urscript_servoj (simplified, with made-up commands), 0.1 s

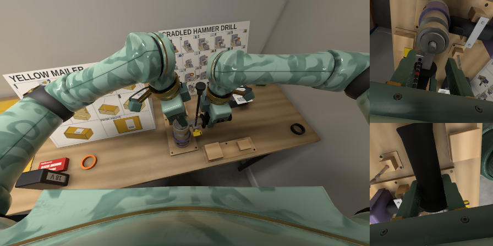R joints 87 32 -92 119 113 -103 17, 371 -89 147, 0 4 -100, -98 -22 -1, 34. L joints 69 20 -66 122 116 -124 58, 351 6 202, 5 -25 -97, 98 21 -1, 47. Torso joints 390. Base. Camera 117 -1 551, 51 -1 -86, -1 -100 0
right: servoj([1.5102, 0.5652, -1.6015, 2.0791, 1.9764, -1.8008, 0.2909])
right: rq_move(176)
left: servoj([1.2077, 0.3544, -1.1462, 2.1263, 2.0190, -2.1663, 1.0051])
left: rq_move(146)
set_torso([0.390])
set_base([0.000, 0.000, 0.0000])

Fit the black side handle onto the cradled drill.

right: servoj([1.4902, 0.5666, -1.6052, 2.0756, 1.9519, -1.7920, 0.2838])
right: rq_move(199)
left: servoj([1.1188, 0.3354, -1.1403, 2.1103, 1.9311, -2.1783, 0.9726])
set_base([0.000, 0.000, 0.0004])
